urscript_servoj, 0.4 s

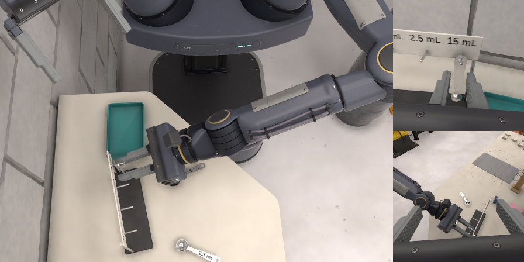R joints 22 -19 12 107 32 56 107, 410 -217 414, 64 51 -58, 67 -73 10, 110. L joints 10 81 52 92 -37 2 131, 491 -220 96, 17 -92 -34, -98 -18 0, 23. Torso joints 542. Camera 724 -87 901, -36 2 -93, 5 100 0
servoj([0.3879, -0.3298, 0.2074, 1.8754, 0.5665, 0.9713, 1.8670]) # right
rq_move(0) # right
servoj([0.1787, 1.4116, 0.9018, 1.6063, -0.6517, 0.0377, 2.2917]) # left
rq_move(202) # left
set_torso([0.542])

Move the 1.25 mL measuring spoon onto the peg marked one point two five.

servoj([0.1750, 1.4106, 0.8991, 1.6045, -0.6490, 0.0372, 2.2935]) # left
rq_move(215) # left
